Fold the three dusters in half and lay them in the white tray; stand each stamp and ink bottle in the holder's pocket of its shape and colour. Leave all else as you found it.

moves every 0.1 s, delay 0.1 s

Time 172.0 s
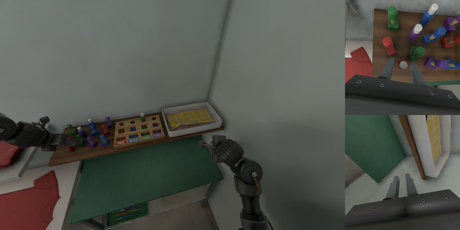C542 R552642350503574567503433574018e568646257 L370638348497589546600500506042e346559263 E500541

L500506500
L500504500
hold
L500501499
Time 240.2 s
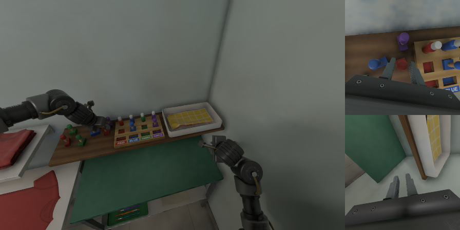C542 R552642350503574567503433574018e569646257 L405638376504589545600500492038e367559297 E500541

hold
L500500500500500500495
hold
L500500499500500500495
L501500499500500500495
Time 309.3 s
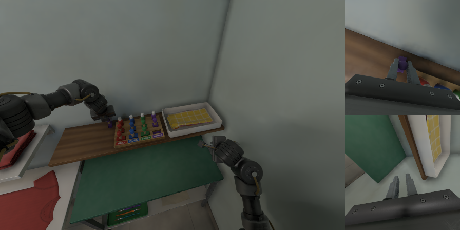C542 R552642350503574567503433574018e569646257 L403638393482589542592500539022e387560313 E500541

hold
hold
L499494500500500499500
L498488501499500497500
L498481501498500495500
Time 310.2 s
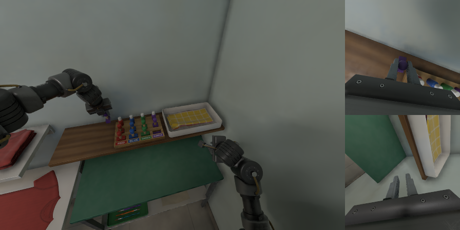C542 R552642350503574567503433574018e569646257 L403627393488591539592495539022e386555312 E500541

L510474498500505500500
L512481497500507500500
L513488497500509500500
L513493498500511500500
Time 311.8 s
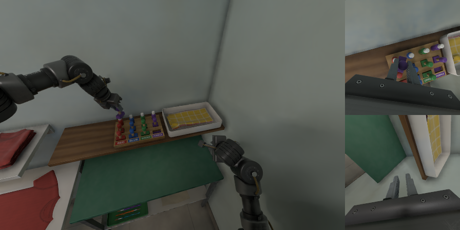C542 R552642350503574567503433574018e568646257 L429614388515591538596495474022e385545311 E500541

L522501495500513500500
L522500495500513500500
L523499494500513499500
L523499494500514499500
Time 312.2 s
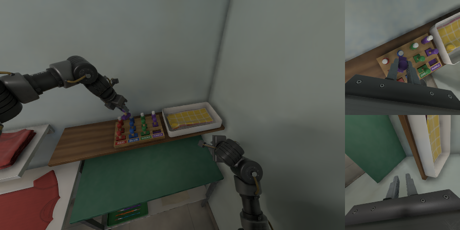C542 R552642350503574567503433574018e568646257 L438615386522591534590495456022e387546313 E500541

L523500494500514500500
L523500495500513500500
L524500494500513500500
L523499494500513500500
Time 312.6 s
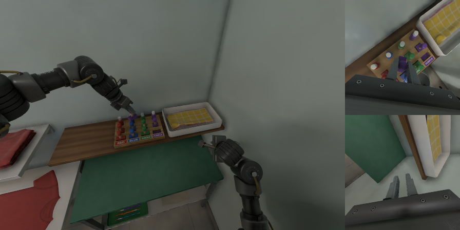C542 R552642350504574567503433574018e568646257 L447615384529591529580495440022e391546315 E500541

L523499494500513500500
L523499494500513500500
L523500494500513500500
L522500494500513500500e514495506
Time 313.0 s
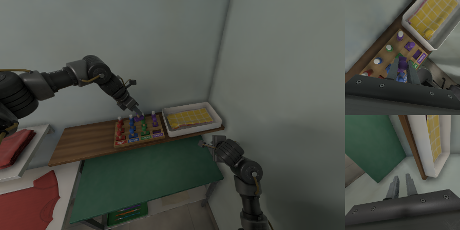C542 R552642350504574567503433574018e568646257 L457614381533591524567495426022e395545317 E500541

L522500494500513500500
L521499494500513500500
L522501494500514500500
L522502494500515500500
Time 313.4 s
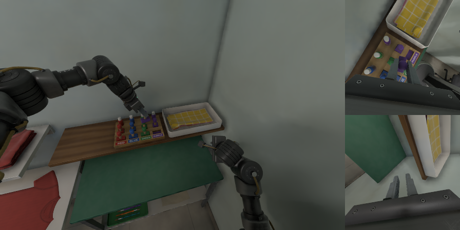C542 R552643350503574567503433574018e569646257 L466615379537591517551495414022e401545319 E500541

L522504494500516500500
L521505494500515500500
L520507494500513500500
L517511495500508500500
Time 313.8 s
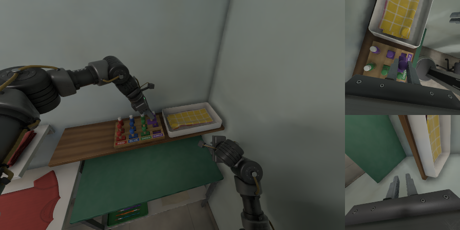C542 R552643350503574567503433574018e569646256 L475617377540591508531495405022e409545322 E500541

L514516496
L509521497500501500500
L505525498
L502523500
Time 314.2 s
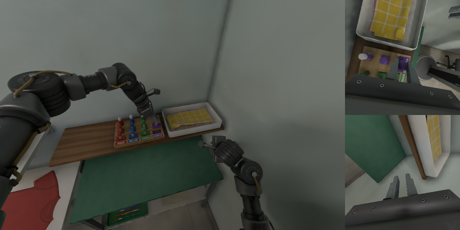C542 R552642350503574567503433574018e569646257 L480624375540591506526495404022e413548324 E500541

L501519500
L500513500
L500509499
hold
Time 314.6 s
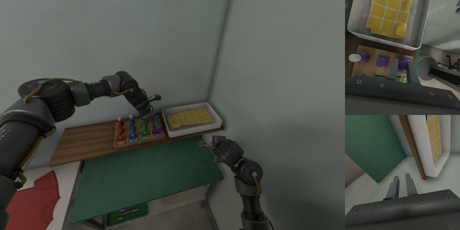C542 R552643350503574567503433574018e569646256 L481632375540591506526495404022e414554324 E500541

L499501500
hold
L500500500
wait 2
L499499499501499499500
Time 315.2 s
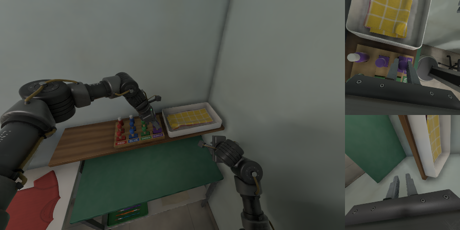C542 R552643350503574567503433574018e569646257 L481633375540591506526495404022e414555324 E500541

L498499499503498498500
L497500499503498498500
L497500499503498498500
L498500499503497498500e488498497
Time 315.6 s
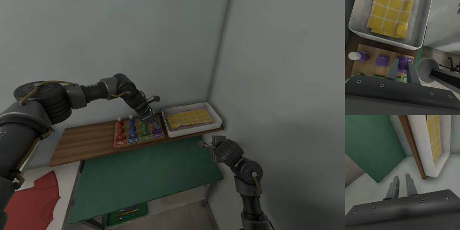C542 R552643350503574567503433574018e569646257 L480632375542590509528497404022e411555323 E500541

L498499499503497499500
hold
hold
hold
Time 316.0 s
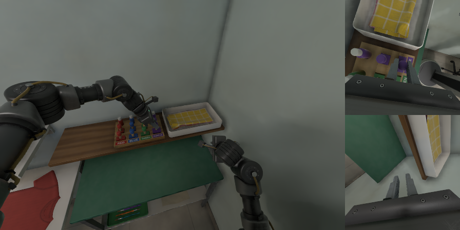C542 R552642350504574567503433574018e569646257 L479632375543589514531500405022e407555322 E500541

hold
hold
L500500500
L500501500
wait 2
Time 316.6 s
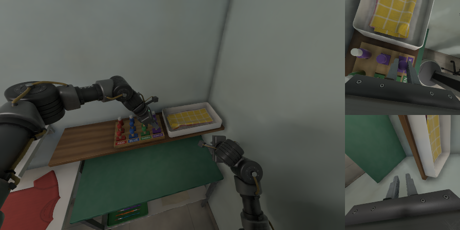C542 R552642350503574567503433574018e569646257 L479632375543589514531500405022e407555322 E500541

hold
L500500500501501499500
L501500499502501499500
L500501499
L500502499501501500500
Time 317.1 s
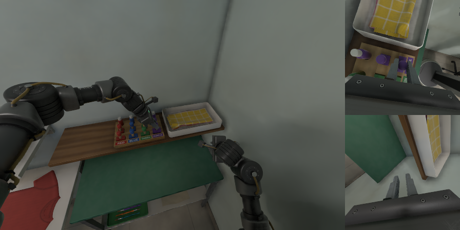C542 R552642350503574567503433574018e569646257 L479632375544589515530501405022e406555322 E500541

L500502500
L500502500
L500503500
L500504500
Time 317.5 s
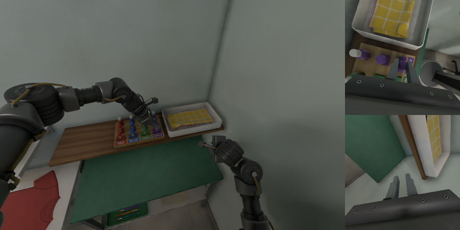C542 R552642350503574567503433574018e569646257 L479633375544589515529502404022e406556322 E500541

L500504500
L500504500
L500504499
L500503499
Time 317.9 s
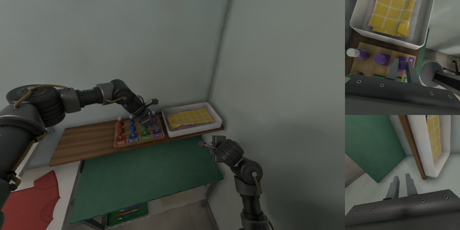C542 R552642350503574567503433574018e569646257 L479635375544589515529502404022e406557322 E500541

L500502500
hold
L500502500
hold
hold
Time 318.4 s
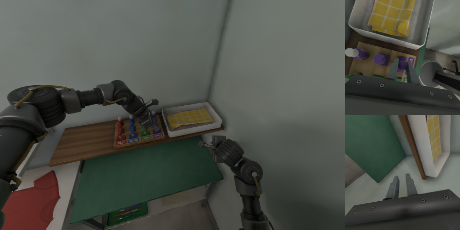C542 R552642350503574567503433574018e569646257 L479636375544589515529502404022e407558322 E500541

L500502500500500500516
hold
hold
hold
hold
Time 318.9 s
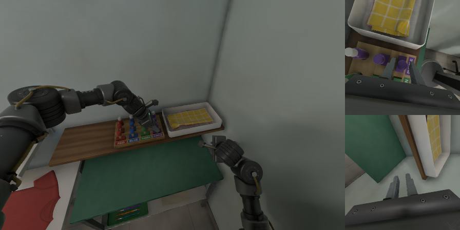C542 R552642350503574567503433574018e569646257 L479636375544589515529502404038e407558322 E500541

hold
hold
hold
L500496500
L499491500
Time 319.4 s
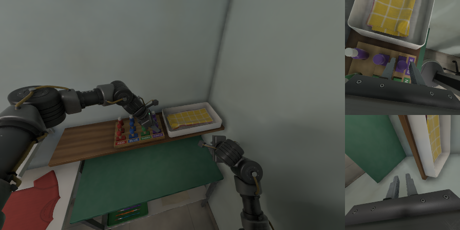C542 R552642350503574567503433574018e569646257 L479636375544589515529502404038e407558322 E500541

L499483500
L500477499499499500500
L500474495499498500500
L499477489498497500500
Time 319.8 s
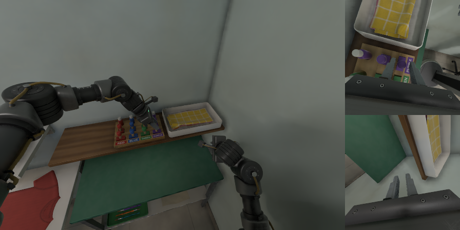C542 R552642350503574567503433574018e569646257 L479630375544589515530502405038e406554322 E500541

L499479483499496500500
L499484477499497500500
L499488474500498500500
L499492472500498500500
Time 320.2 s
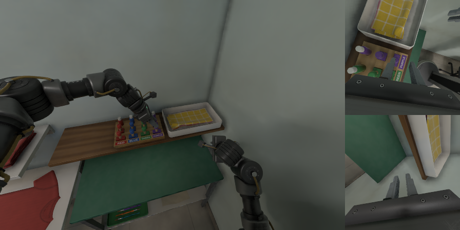C542 R552642350503574567503433574018e569646257 L479622368543589516534500406038e401550320 E500541

L499495472499498500500
L499497473499498500500
L500498473500498500500
L500498472500498500500e490497495
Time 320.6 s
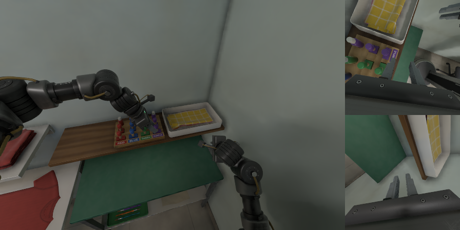C542 R552642350503574567503433574018e569646257 L478619357542589517537500407038e395549317 E500541

L501498471500498500500e493496496
L501499471499498500500e492496496
Re500500500 L501500473499498500500e495499497
L501499477
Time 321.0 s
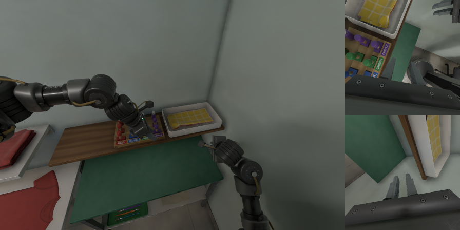C542 R552642350503574567503433574018e568646257 L479618345542589519540500409038e391548315 E500541

L501499482500499500500
L500500487
L500500492
hold
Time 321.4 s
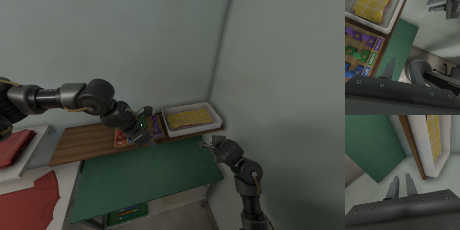C542 R552642350503574567503433574018e569646257 L479618337541589519542500409038e390548315 E500541

hold
hold
hold
hold
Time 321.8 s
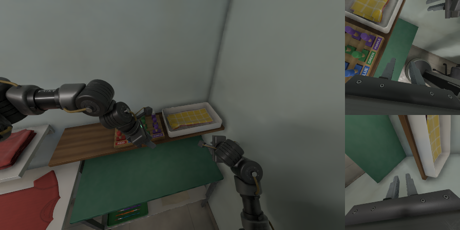C542 R552642350503574567503433574018e569646257 L479618336542589519542500409038e390548315 E500541

hold
hold
hold
hold
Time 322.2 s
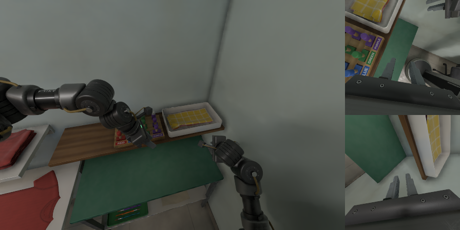C542 R552642350503574567503433574018e569646257 L479618336542589519542500409038e390548315 E500541

done
